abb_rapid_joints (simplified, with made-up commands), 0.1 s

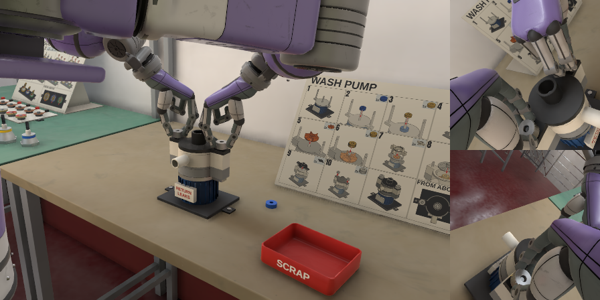R joints 92 32 -91 75 120 -70 -77, 469 -62 157, 0 0 -100, -37 93 1, 18, tips 16 30 124, 24 62 126, 7 63 125, -10 43 56. L joints 94 44 -97 112 53 -53 48, 468 62 158, -1 0 -100, -84 54 1, 17, tips 15 -30 124, 24 -62 126, 6 -63 125, -10 -43 56. Torso joints 521. Base. Camera -167 -525 416, 77 55 -33, 59 -81 3
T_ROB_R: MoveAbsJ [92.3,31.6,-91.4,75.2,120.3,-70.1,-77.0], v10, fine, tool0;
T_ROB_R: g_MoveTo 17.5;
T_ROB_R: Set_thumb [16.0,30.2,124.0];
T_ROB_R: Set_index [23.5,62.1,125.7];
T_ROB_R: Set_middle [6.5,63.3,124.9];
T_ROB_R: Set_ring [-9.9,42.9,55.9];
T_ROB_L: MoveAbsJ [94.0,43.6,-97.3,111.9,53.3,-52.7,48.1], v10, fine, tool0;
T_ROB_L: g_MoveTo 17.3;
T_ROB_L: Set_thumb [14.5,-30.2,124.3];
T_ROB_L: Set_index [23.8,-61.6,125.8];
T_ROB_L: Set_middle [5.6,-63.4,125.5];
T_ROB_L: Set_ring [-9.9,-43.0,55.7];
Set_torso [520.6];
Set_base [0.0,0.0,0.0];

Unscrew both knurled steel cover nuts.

T_ROB_R: MoveAbsJ [92.8,20.5,-91.7,59.0,121.7,-89.6,-103.4], v800, fine, tool0;
T_ROB_R: g_MoveTo 2.5;
T_ROB_R: Set_thumb [16.0,43.8,119.4];
T_ROB_R: Set_index [22.7,54.3,122.6];
T_ROB_R: Set_middle [6.2,56.3,122.1];
T_ROB_R: Set_ring [-9.9,43.0,55.8];
T_ROB_L: MoveAbsJ [90.5,37.5,-94.3,114.6,40.9,-75.3,80.3], v300, fine, tool0;
T_ROB_L: g_MoveTo 2.3;
T_ROB_L: Set_thumb [16.9,-43.6,120.5];
T_ROB_L: Set_index [22.1,-52.3,122.8];
T_ROB_L: Set_middle [5.5,-55.1,122.3];
T_ROB_L: Set_ring [-9.9,-43.0,55.6];
